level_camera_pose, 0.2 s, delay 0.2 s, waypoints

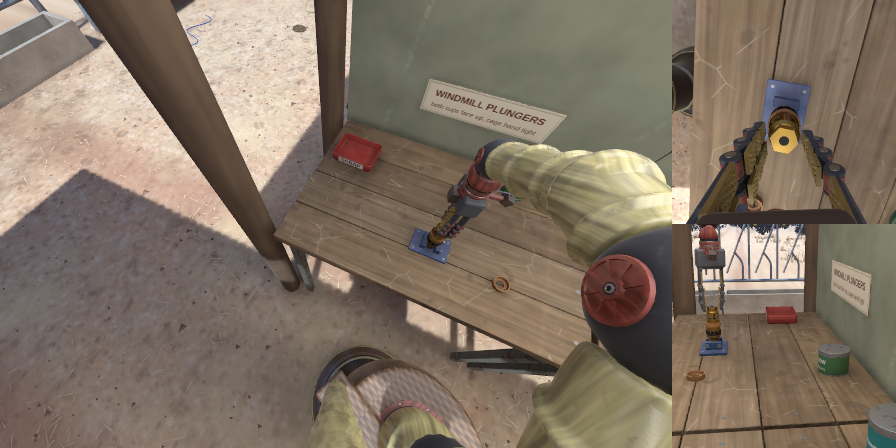R 327 675 354, 0 100 0, 23 0 97, 43. Base. Camera 1715, 0 88 47, 100 0 0
R582669338500600500523500597043 B500500500

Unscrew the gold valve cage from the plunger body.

R582669339499600499593501536043
